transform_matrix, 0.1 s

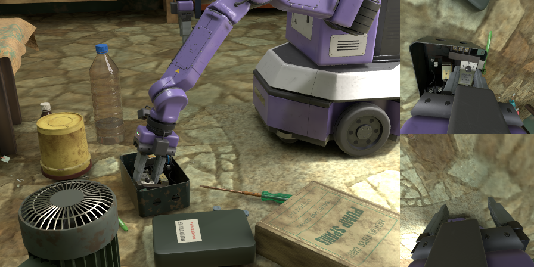R 477 -178 284, 0 0 -100, 0 -100 0, 94. L 634 410 77, 30 8 -95, 92 24 32, 35. Camera 619 1444 661, -11 -90 -42, -99 12 -1
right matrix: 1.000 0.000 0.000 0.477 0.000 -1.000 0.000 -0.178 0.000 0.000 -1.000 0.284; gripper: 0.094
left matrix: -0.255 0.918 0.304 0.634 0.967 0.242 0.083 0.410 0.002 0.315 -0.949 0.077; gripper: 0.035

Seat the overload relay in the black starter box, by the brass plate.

left matrix: -0.255 0.930 0.263 0.635 0.967 0.244 0.076 0.411 0.007 0.274 -0.962 0.070; gripper: 0.025
